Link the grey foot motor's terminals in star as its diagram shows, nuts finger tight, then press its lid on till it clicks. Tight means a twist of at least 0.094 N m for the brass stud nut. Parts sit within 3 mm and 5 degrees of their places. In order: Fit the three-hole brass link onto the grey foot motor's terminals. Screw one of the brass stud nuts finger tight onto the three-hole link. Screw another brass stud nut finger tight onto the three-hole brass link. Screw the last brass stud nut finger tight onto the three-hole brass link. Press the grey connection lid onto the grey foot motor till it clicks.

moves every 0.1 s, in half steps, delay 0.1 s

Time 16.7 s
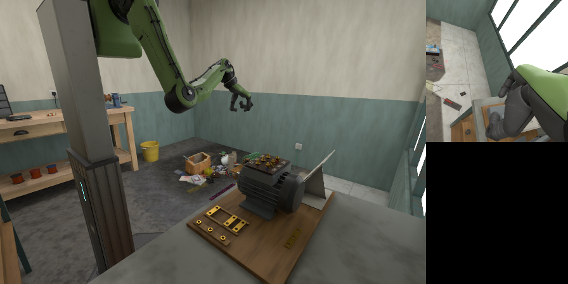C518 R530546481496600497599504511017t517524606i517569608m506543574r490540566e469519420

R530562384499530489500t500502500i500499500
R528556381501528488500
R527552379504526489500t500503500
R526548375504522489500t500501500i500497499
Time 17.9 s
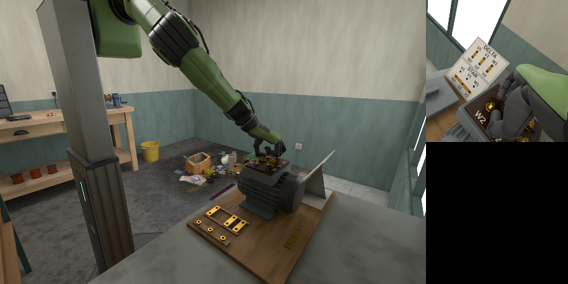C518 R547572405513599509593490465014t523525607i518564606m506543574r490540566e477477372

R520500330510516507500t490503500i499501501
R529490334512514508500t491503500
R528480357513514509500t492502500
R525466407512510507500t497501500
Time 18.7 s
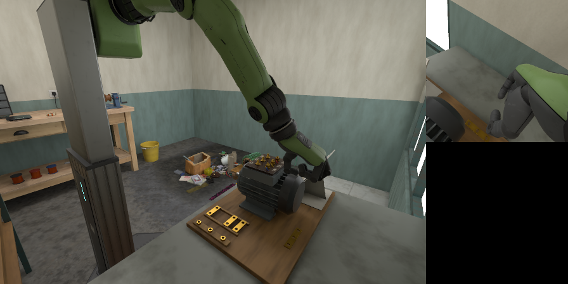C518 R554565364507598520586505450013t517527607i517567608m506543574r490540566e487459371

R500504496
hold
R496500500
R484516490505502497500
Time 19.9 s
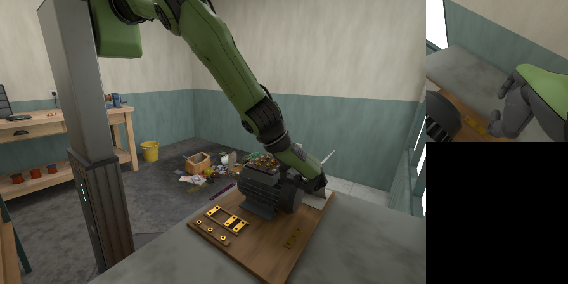C518 R551570361509596525586505449013t517527607i517567608m506543574r490540566e479467369

R500506500e500506500
R501518502e500518500
R501530502e500532500
R500542500e497546499
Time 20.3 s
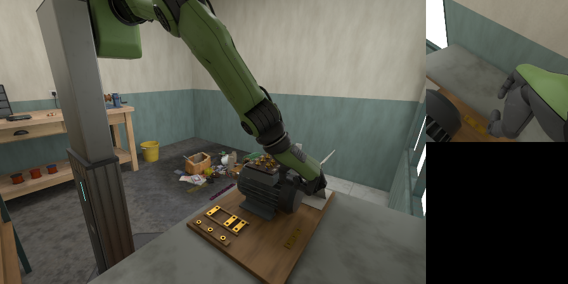C518 R551572360510596525586505449013t517527607i517567608m506543574r490540566e479468369

R500554500e491558500
R500558500e491562500
R502554499e494556501
R502550499e498552501
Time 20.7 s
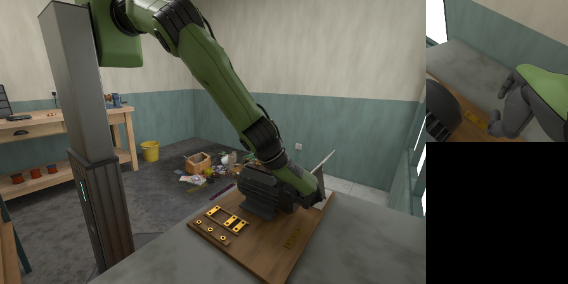C518 R551584360510596525586504449013t517527607i517567608m506543574r490540566e478482369

R503548501e500548500
R501548502e500548500
R503546501e500544500
R500548500e500546500
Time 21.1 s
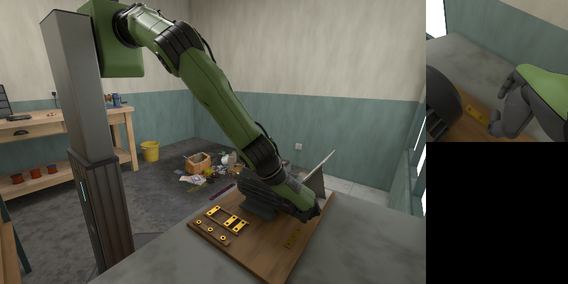C518 R551594360511596525586504449013t517527607i517567608m506543574r490540566e478492369

R502550499e498550501
R500550500e498550501
R502548499e500548500
R503544501e503542501
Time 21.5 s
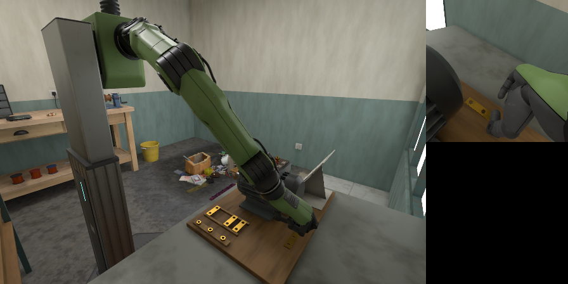C518 R551602360511596525586504449013t517527607i517567608m506543574r490540566e478500369

R501536502e509530500
R501524502e509518500
R500510500
hold
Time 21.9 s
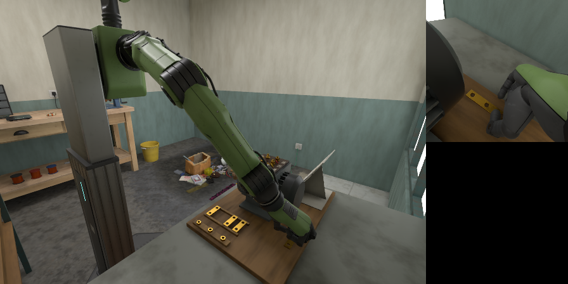C518 R551610360509596525586505449013t517527607i517567608m506543574r490540566e480507369

hold
R499510503498502496500
R502522504495504494500
R502528504494504492500
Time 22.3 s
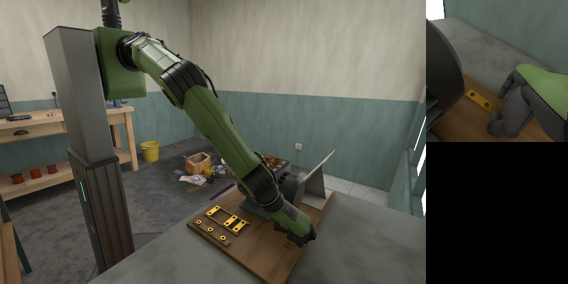C518 R551611360510596524585504448013t517527607i517567608m506543574r490540566e479507369

R501524502
R499516503498500496500
R498510501
R500506500
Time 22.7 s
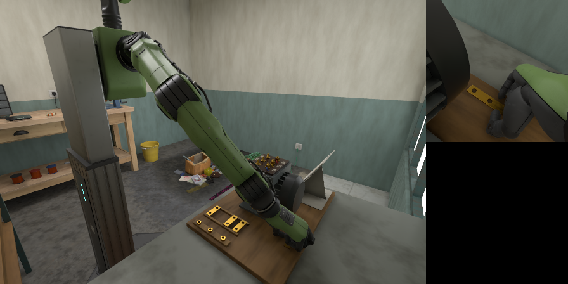C518 R551615361515597521585499447013t517527607i517567608m506543574r490540566e475515370

hold
hold
Rt500503500i500495500
Rt500504500i501495500
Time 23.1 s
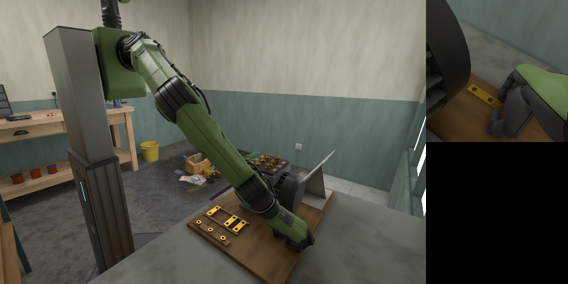C518 R551616361515597521585498447012t517528606i517566608m506543574r490540566e475516370

Rt500504500i501494499
Rt500503500i501494499
Ri500495500
Rt500498500i500499500
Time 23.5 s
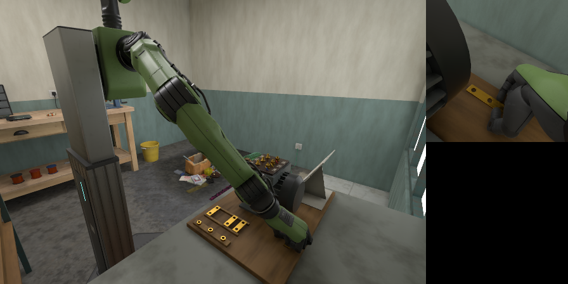C518 R551616361515597521585498447006t517531606i518560608m506543574r490540566e475516370

Rt500501499i500498498m500500499r500500499
Rt501503498i501496497m500500497r500500497
Rt500503499i500498499m500500497
R500496500t500504498i501495498m500500497r500500497
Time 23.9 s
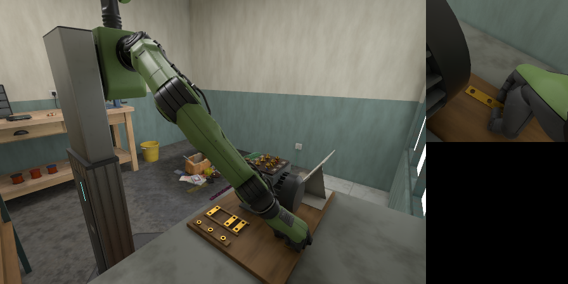C518 R551616361515597521585498447005t518531606i518561608m506543571r490540564e475516370

R500492500501500502500t500504498i501494498m500500497r500500497
R500486500t500504498i501493497m500500497r500500497
R500480500502500504500t500502499i501495498m500500497r500500497
R500474500503500505500r500501498
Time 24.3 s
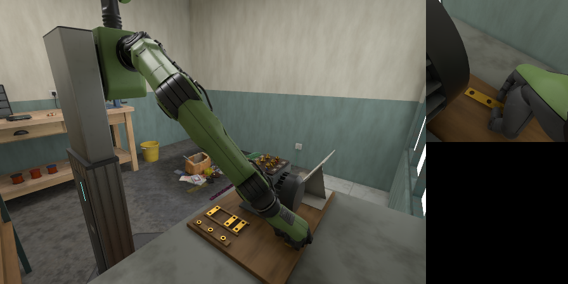C518 R551614361514597522585500447005t518532607i518560608m506543567r490540560e477512369

R500474500505500506500i501496498m500501499
R500482500r500501500
hold
hold
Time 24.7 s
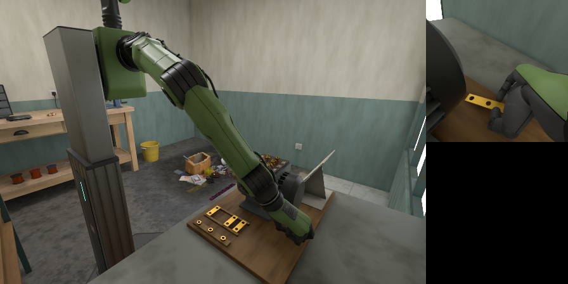C518 R551610361511596524585504447006t518532607i518560608m506544566r490541559e480506369

R498500501
hold
R496506495497500499500
R490512489496500500500
R483518482496498500500
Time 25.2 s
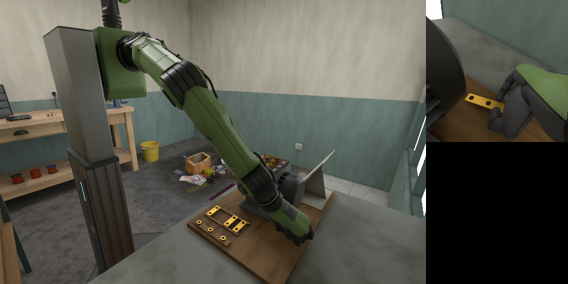C518 R550611360511597523585503447006t518532607i518560608m506544566r490541559e478508368

R479518479494498501500
R478518477
R479514479495500503500
R484510485
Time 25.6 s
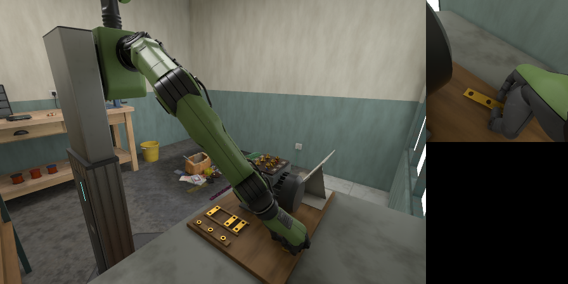C518 R546615355510598519585502447006t518532607i518560608m506544566r490541559e475512368

R492506493t500501499i500497499
Ri500499500
Rt500499500i500501500
Rt500497501i500502500
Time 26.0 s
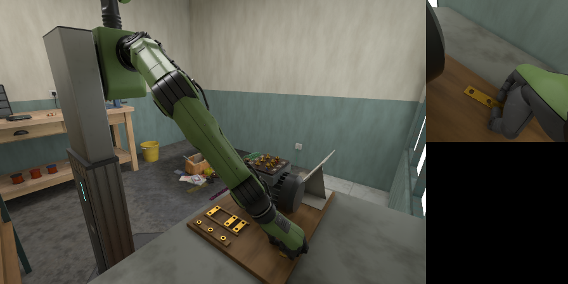C518 R545616354510598519585502447006t518532607i518560608m506544566r490541559e474512368

R500500500t500496501i500504500
Rt499496500i499506500m500500503r500499502
Rt499496500m500499505r500499504
Rt499498499m500500505r500499505
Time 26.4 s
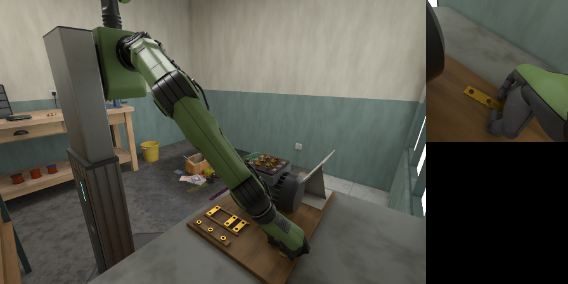C518 R545616354510598519585502447013t517527607i517566608m506544569r490540561e474512368

Rt500500499m500500504r500500504
R503494505m500500503
R504488509
R509480515501500502500r500500501
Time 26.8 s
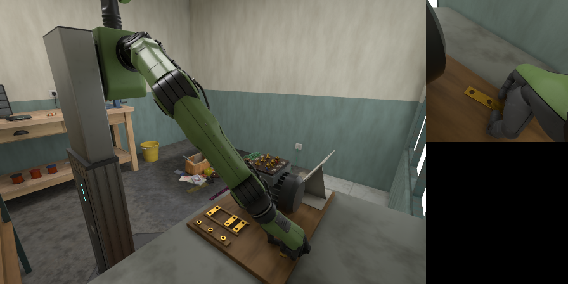C518 R546615355509598519585502447014t517527606i517567608m506543574r490540565e475511368

R510478517502500504500
R509484515
hold
R500498500
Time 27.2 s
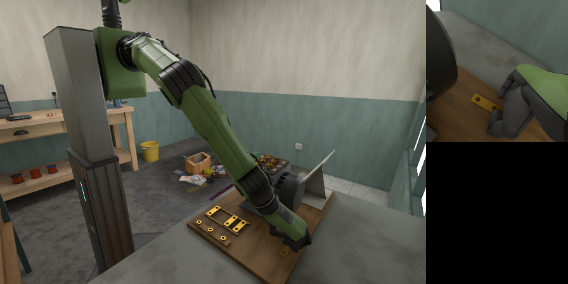C518 R547612358508598520585503447014t517527606i517567608m506543574r490540566e478506368

hold
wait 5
R501500502
hold
hold
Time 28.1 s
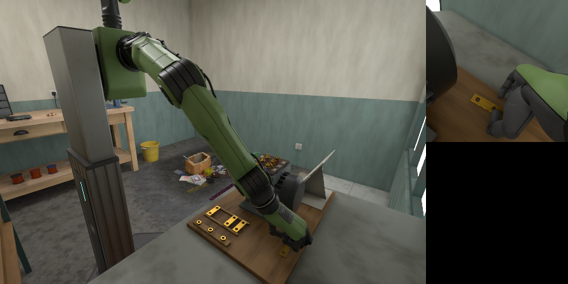C518 R547612358508598520585504448014t517527606i517567608m506543574r490540566e479506368

hold
R498506501496508497500
R496514502495514494500
R497518504495510494500
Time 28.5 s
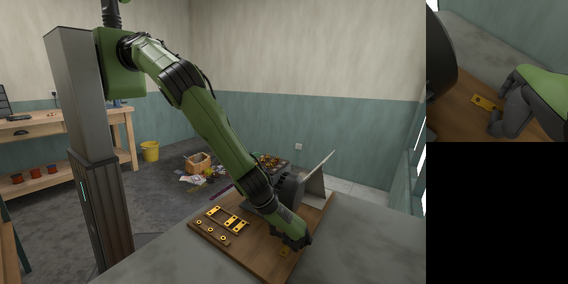C518 R547613358511598517583501444014t517527606i517567608m506543574r490540566e477508368

R500518500496504495500
R502514499
R500510500
R498504501500500500500
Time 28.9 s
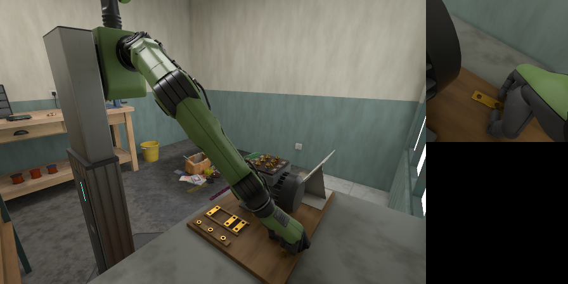C518 R547616358514598515582498442014t517527606i517567608m506543574r490540566e475512368

hold
R500500500t500504501i500495500
Ri501494500
Ri501494499
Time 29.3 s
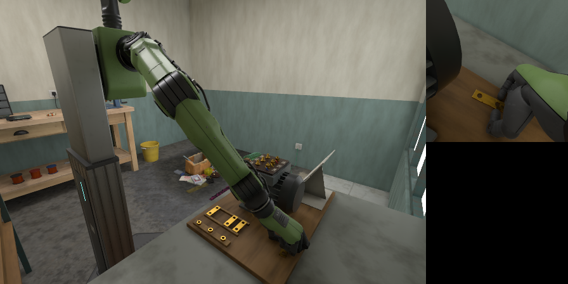C518 R547616358514598515582498442009t517529606i518563608m506543574r490540566e475513368

Rt500503500i501494500
Ri501495500
Rt500500499i500499500
Ri500498498
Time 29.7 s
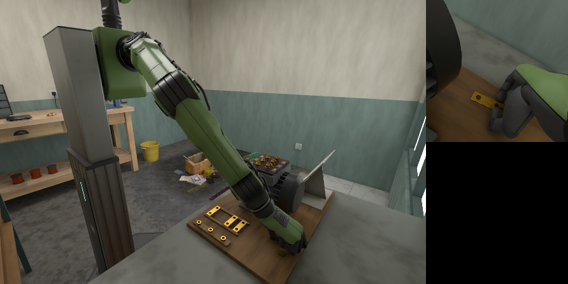C518 R547616358514598515582497442006t517531607i519559609m506543574r490540566e475512368

Rt500503498i500496497m500500497r500500497
Rt501505498i501494497
R500496500m500500497r500500497
R500492500m500500497r500500497
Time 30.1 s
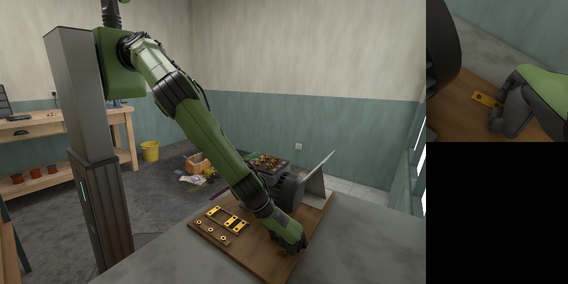C518 R547616358514598515582498442005t518531607i518560608m506543571r490540563e475512368

R500486500501500502500m500500497
R501482502504500503500t499504497m500500497r500500497
R501474502504500505500
R500474500505500506500m500500497r500501497
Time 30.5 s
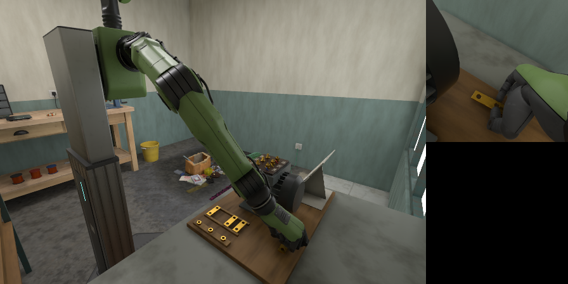C518 R547612358512598517581500442005t518531607i518560608m506544567r490540559e478507368

R500482500
R498494501502500504500m500500497r500501498
R498498501
R500498500500500500500
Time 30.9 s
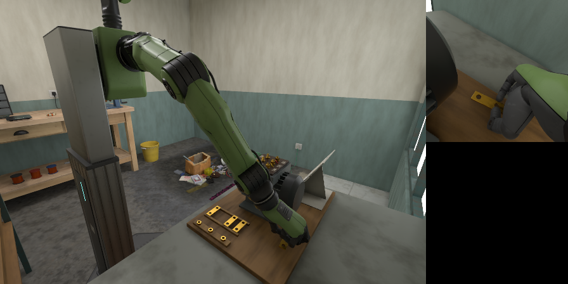C518 R547610358509598519581503442005t518532607i518560608m506544564r490542557e481503368

Rm500501499r500501499
R500494500
R500482500e500482500
R498468501e500468500
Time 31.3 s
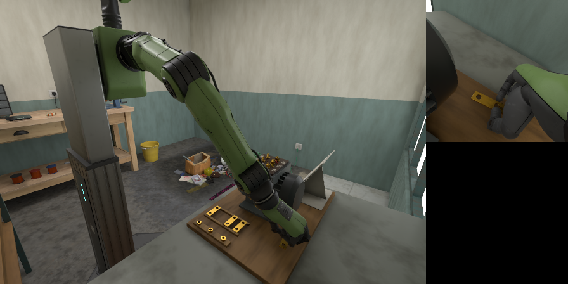C518 R547609358509598519581503442006t518532607i518560608m506545563r490543556e481501368

R498456501e503454501
R498444501e510440502
R498440501e516434506
R498444501e508442503
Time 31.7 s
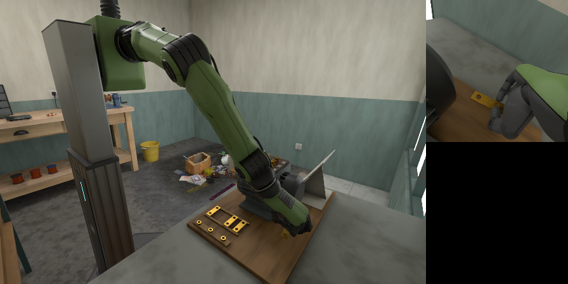C518 R547598358509598518581504442006t518532607i518560608m506545563r490543556e482490369

R498450501e503450501
R497448499e503450501
R497450499e503450501
R496450502e503450501
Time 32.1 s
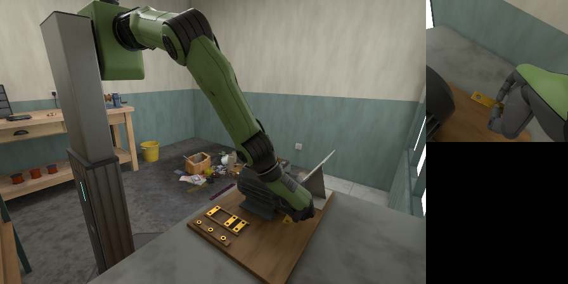C518 R547588358508598518581504442006t518532607i518560608m506545563r490543556e483480369

R496450502e503452501
R498450501e503452501
R497450499e500454500
R497450499e503452501
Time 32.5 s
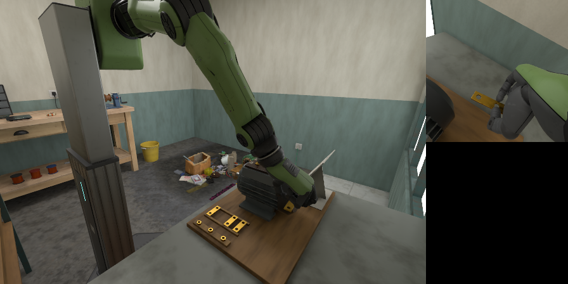C518 R547578358508598518581504442006t518532607i518560608m506545563r490543556e482470369

R498452501e497456499
R498462501e488470497
R498476501e488484497
hold
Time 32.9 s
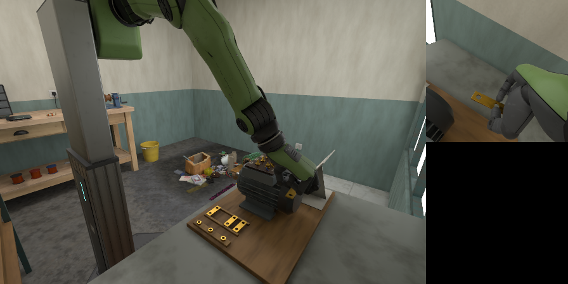C518 R547570358509598519581503442006t518532607i518560608m506545563r490543556e481463368

hold
hold
hold
hold
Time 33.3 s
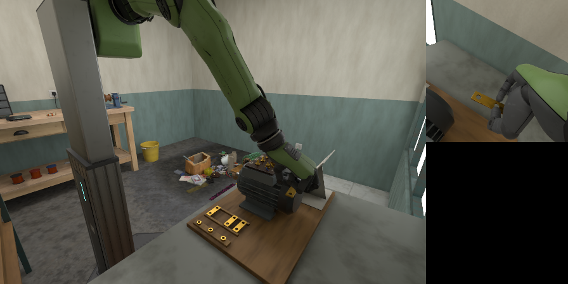C518 R547571358509598519581503442006t518532607i518560608m506545563r490543556e481463368

R499494507492504497500
R500488515486510493500
R498482529482516489500
R493478541482518484500
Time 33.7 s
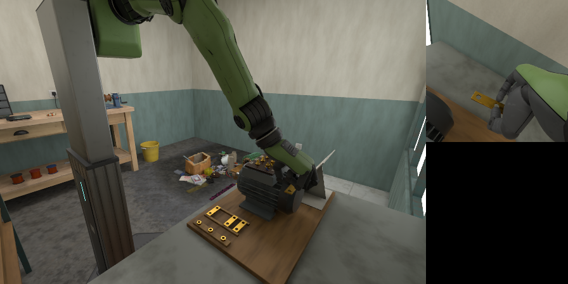C518 R547569360514598510578495437006t518532607i518560608m506545563r490543556e483460369

R485476562487520482500
R480476576494518483500
R479480587501508488500
R481486593507498497500
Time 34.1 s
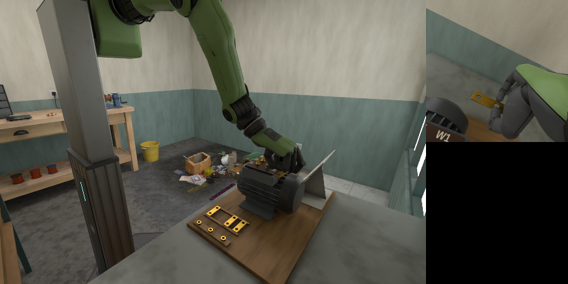C518 R544564375526597502569483430006t518532607i518560608m506545563r490543556e486458371

R483494596510490502500
R485500595509488505500
R484508594510492502500
R484512594509496500500
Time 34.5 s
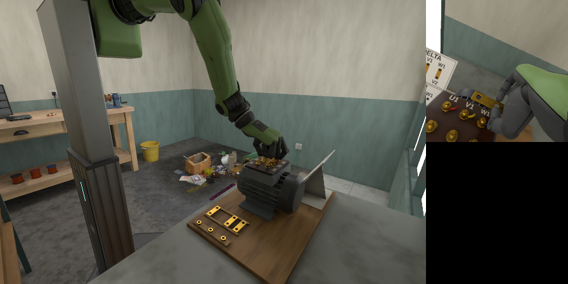C518 R541564392525597509573488433006t518532607i518560608m506545563r490543556e486460371

R487514577507500501500
R491514557505502502500
R497510530
hold
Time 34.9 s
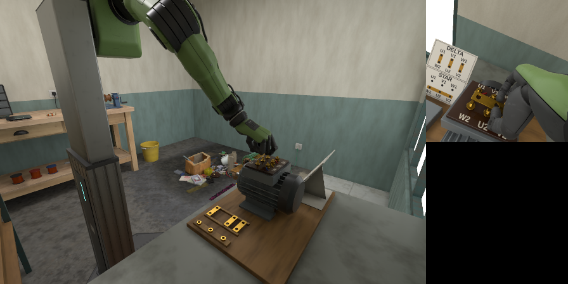C518 R539567407524596514573492432006t518532607i518560608m506545563r490543556e475477370

R500500500
hold
R500500500
R504504503
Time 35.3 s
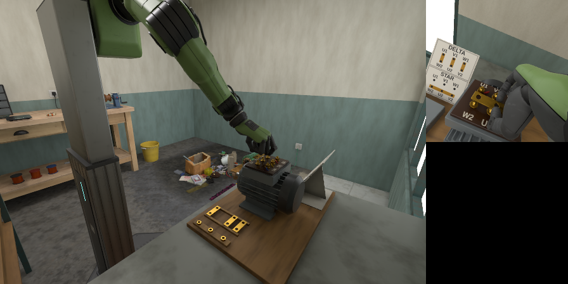C518 R539567407524596514573492432006t518532607i518560608m506545563r490543556e475477370

R507510506498498501500
R506510504
R502508499
R500504500500500500500
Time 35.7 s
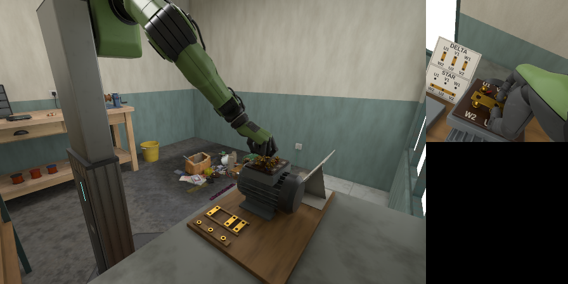C518 R540569407523597513574492433006t518532607i518560608m506545563r490543556e473480371

R501502502
R499502503
hold
R496502502503500501500
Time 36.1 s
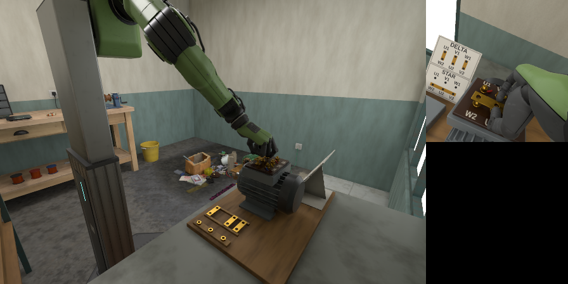C518 R540569407522597513574492433006t518532607i518560608m506545563r490543556e473481372

R496500500
R498500496
Rt498503498i501493496
R502500499498500501500
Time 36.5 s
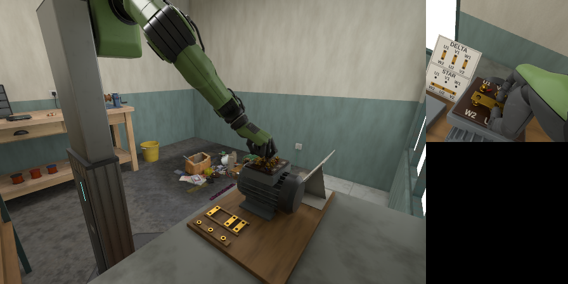C518 R539570407522596514574493433006t518532607i518560608m506545563r490543556e473481371

R503500501
R501502502
hold
R498502501
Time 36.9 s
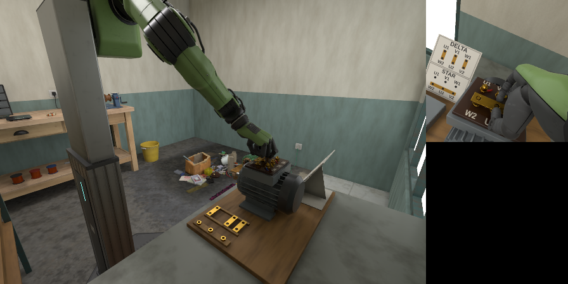C518 R540570407522597514574493433006t517531607i518560608m506545563r490543556e473482372

hold
hold
hold
R500502500
